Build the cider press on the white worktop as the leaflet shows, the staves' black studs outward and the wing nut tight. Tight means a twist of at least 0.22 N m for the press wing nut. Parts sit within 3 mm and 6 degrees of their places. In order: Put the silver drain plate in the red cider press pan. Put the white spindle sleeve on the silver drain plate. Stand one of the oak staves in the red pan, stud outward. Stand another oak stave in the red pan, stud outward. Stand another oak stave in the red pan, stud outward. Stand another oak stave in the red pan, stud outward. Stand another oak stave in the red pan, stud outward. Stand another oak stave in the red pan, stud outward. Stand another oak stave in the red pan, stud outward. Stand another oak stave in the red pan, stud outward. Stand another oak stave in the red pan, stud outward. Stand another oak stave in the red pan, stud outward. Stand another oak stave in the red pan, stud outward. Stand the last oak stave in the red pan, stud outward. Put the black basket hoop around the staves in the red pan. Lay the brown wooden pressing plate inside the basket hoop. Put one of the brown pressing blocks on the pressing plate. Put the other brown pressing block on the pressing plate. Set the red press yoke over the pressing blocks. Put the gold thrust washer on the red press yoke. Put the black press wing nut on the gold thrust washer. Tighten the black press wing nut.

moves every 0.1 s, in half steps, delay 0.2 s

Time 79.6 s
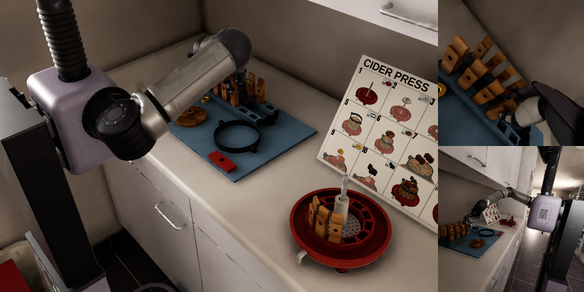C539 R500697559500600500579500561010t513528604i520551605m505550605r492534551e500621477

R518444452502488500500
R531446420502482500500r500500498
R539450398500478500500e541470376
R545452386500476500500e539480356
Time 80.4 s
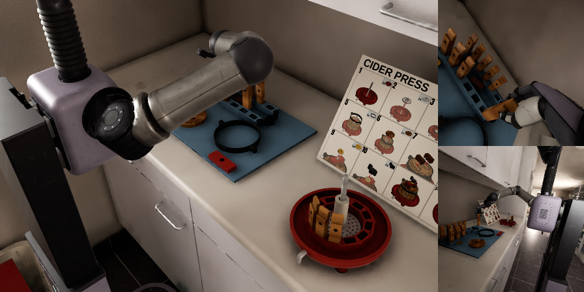C539 R513678528500600502563498578010t513528604i520551605m505550605r492535548e510613441

R547456382500474502500r500501499e485540350
R547456384500474502500e477554356
R547456382500474502500e469564370
R547454382500474502500e463568386
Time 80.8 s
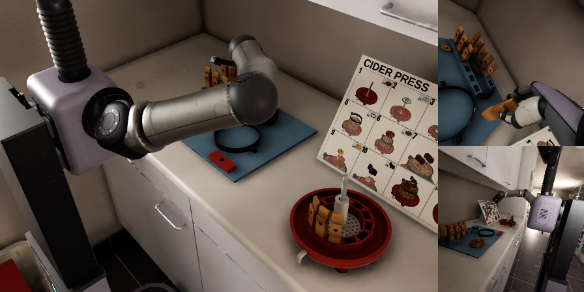C539 R520671510499600503551498586010t513528604i520551605m505550605r492536547e507619414

R547454382500474502500
R549454382500474502500
R549456382500474502500
R549454382500474502500
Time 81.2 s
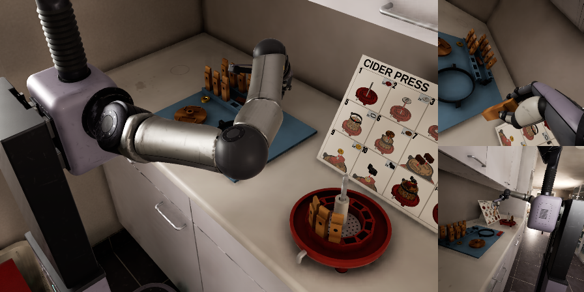C539 R529663489497600504537497593010t513528604i520551605m505550605r492536547e501631395

R549454382500472502500
R549454382498472502500
R549454380498474502500
R549454380498474502500
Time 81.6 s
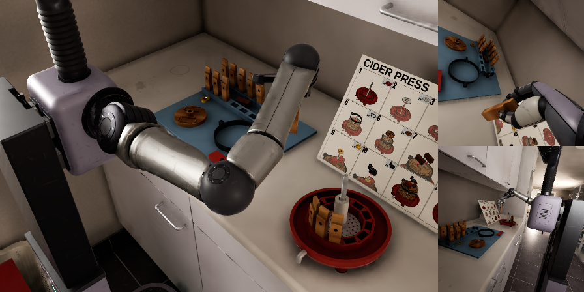C539 R537656468496600504522497598010t513528604i520551605m505550605r492536547e495639388

R549454380500474502500
R549454382498474502500
R549454382498474502500
R547462384498474502500
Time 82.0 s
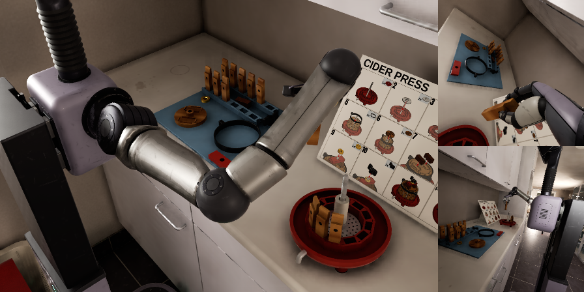C539 R546648447494600504506496600010t513528604i520551605m505550605r492536547e495639387

R547474388498474502500
R541508398498476502500
R537542412498480502500
R530578426498484502500
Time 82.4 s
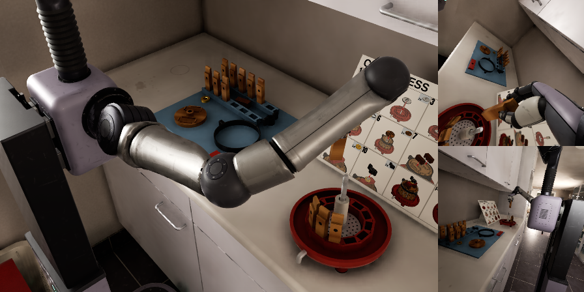C539 R554644427493600503490496599010t513528604i520551605m505550605r492536547e497633391

R524602438498486502500
R516618456
R510624470498494500500
R506618484
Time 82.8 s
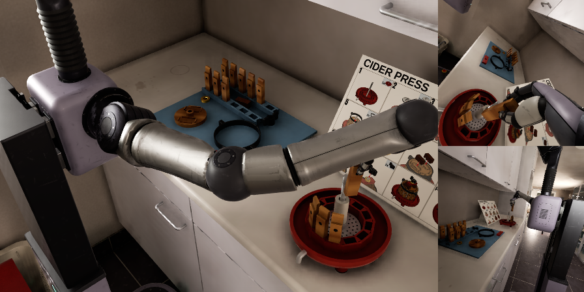C539 R559661415491600502481496598010t513528604i520551605m505550605r492536547e499634392

R502604492
R498584500
R498564502
R498538502
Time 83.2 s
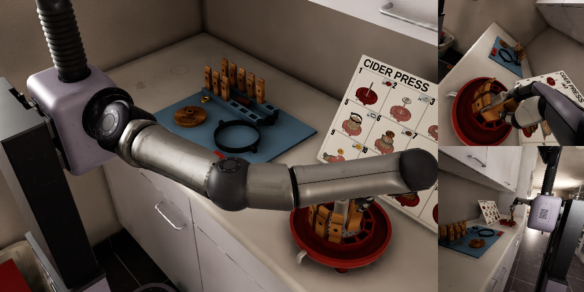C539 R560682413491600502480497598010t513528604i520551605m505550605r492536547e498639391

hold
hold
hold
hold
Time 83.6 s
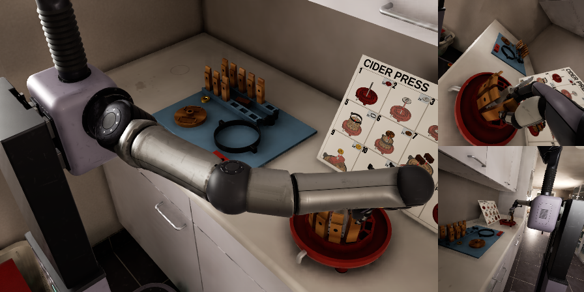C539 R560685413491600502480497598010t513528604i520551605m505550605r492536547e498640391

hold
hold
R498498504
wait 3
R498500504498498500500
R498504506496498500500
hold
R498504504
R500504502
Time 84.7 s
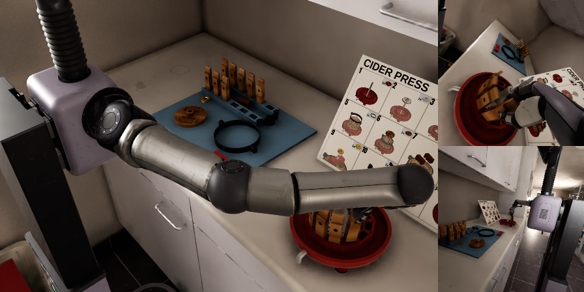C539 R560686413491600500480498598010t513528604i520551605m505550605r492536547e498639391

hold
R502502502t500512496m500495498
R500500502500500498500
R494502500500500492500
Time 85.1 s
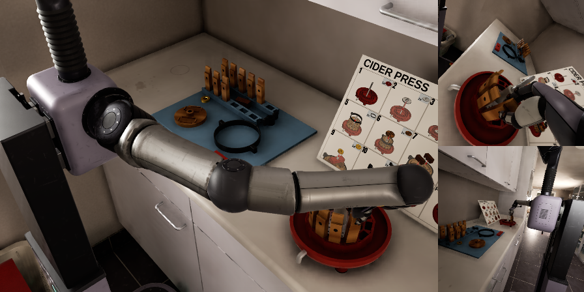C539 R561687413491600500480498598010t513528604i520551605m505550605r492536547e499639392

R486504500502500488500
R486504500502500488500
hold
hold
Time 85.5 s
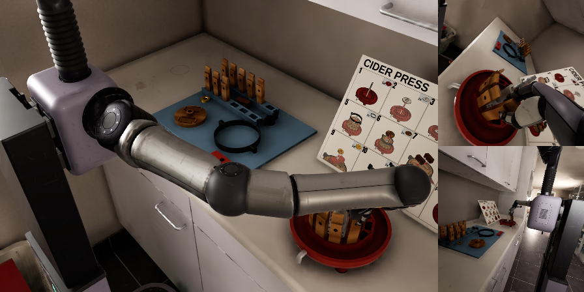C539 R560688413495600500480499598010t512528604i520551605m506550605r492536547e495642388

hold
hold
hold
hold
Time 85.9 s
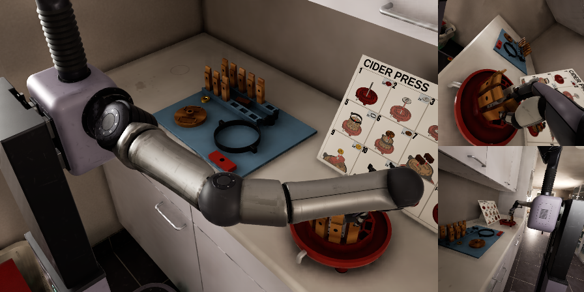C539 R560688413498600501480499598010t512528604i520551605m506550605r492536547e495643387

hold
hold
R496508500500500498500
R494516500502500494500
R494522500
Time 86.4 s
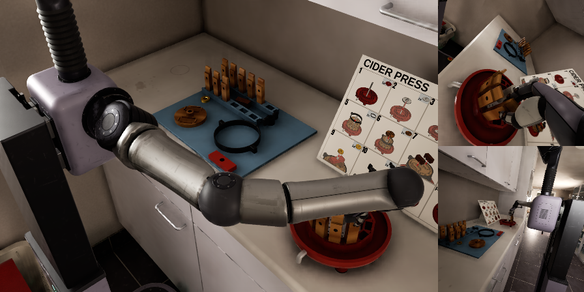C539 R559688413497600501479499598010t512528604i520551605m506550605r492536547e495643387

R496522500t501509498i500496499m499495499
R496516502t500503500i500499500m500498500
R498510502t500499500i500501500m500501500
Rt500498500i500502500m500502500
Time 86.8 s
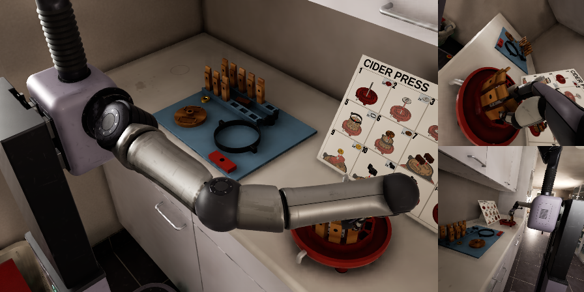C539 R559692413500600502479498598010t512528604i520551605m505550606r492536547e493645386

Rt500497499i500503499m500504499
Rt500496500i500504500m500505500
Rt500494500i500506500m500507500r500499504
Rm500505500r500498505
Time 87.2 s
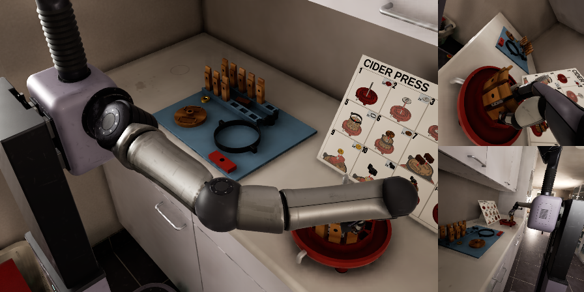C539 R559693413500600502480498598015t512525604i520553605m505553605r492536547e493645386

Rr500498506
Rr500499505
R498486502
R498464502t501500500r500500502
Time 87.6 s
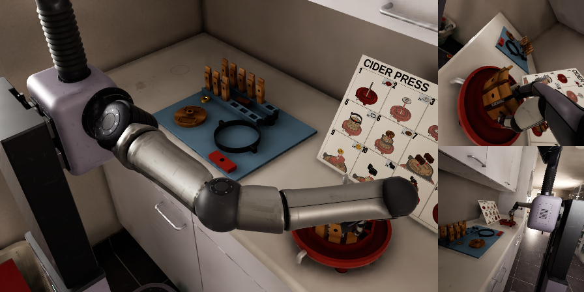C539 R559693413500600502479498598026t512520605i520558605m505559605r492534552e493645386

R496434506r500500501
R494404514498502500500
R492388528498506500500
R488388544496508500500
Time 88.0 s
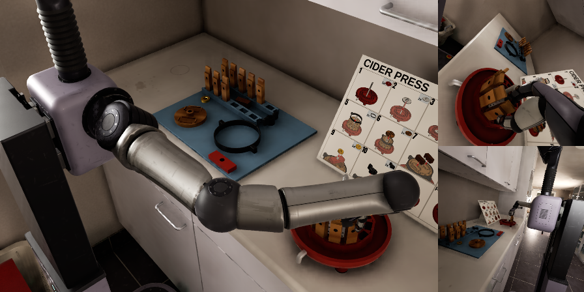C539 R559686413500600502480498598026t513520605i520559605m505559605r492534555e493644386

R482410568496514500500
R473440594494520500500
R467472616496524500500
R465494628496526500500
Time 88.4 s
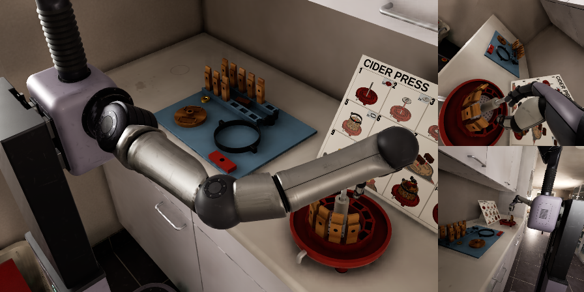C539 R557668422500600499486501599026t513520605i520559605m505559605r492534555e493643386

R463508632496528500500
R463514634494528500500
R463516636494528500500
R463516638494528500500
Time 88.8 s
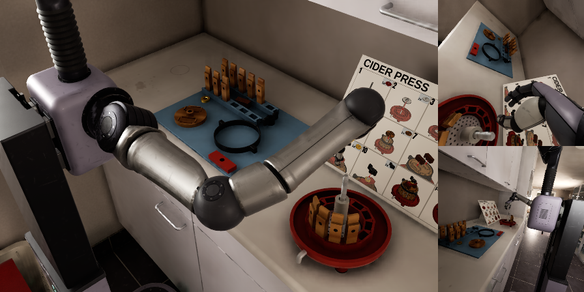C539 R551666444500600495502505600026t513520605i520559605m505559605r492534555e494643386

R463516638496528502500
R463518636496528502500
R465518634496530502500e544448564
R465518634496530502500
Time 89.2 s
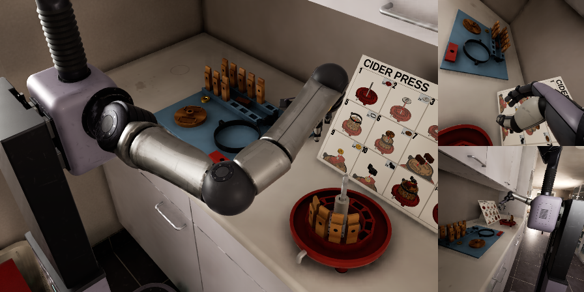C539 R545669467498600491519509598026t513520605i520559605m505559605r492534555e499635392

R463516636496528502500
R463516636496528502500
R463516636494528502500
R465518636494528502500e529452628
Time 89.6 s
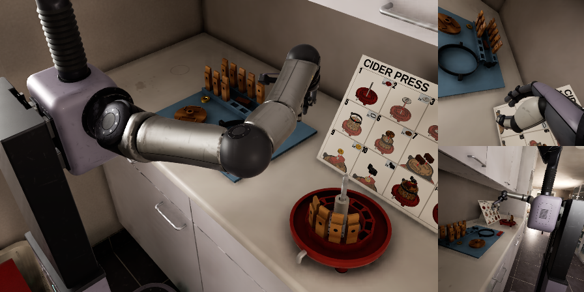C539 R539672491495599488536513593026t513520605i520559605m505559605r492534555e507624408

R465518636496528502500
R465516636496530502500
R465516636496530502500
R463516634496528504500e489488646
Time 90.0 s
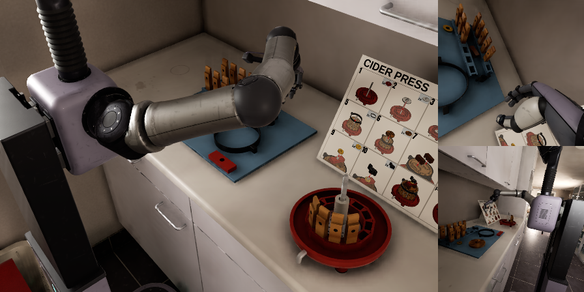C539 R533675514491599486551517584026t513520605i520559605m505559605r492534555e511616431

R463518634496528504500e481504646
R465518634496528504500
R467522630496528504500
R467528624498526502500
